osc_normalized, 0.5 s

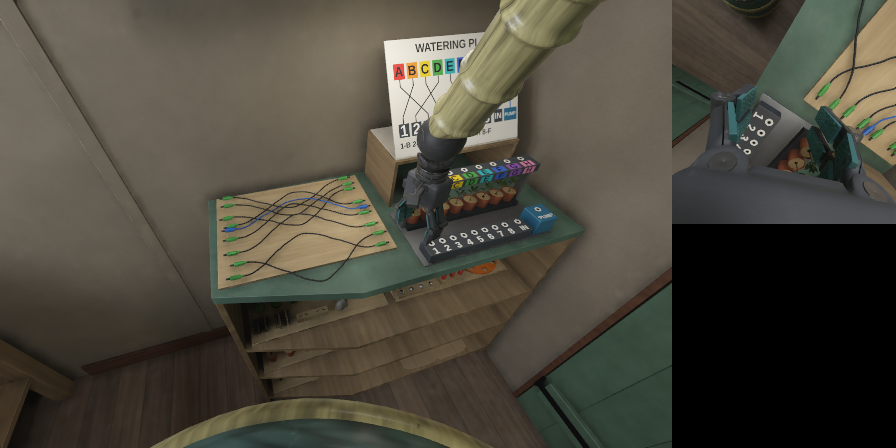R 672 -74 1014, 1 1 -100, 68 74 1, 77. Base. Camera 131 16 1520, 70 14 -70, 20 -98 0

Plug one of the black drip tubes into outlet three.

[0.068, 0.276, -0.014, -0.001, -0.001, -0.215, -0.18, 0.000, 0.000, 0.001]
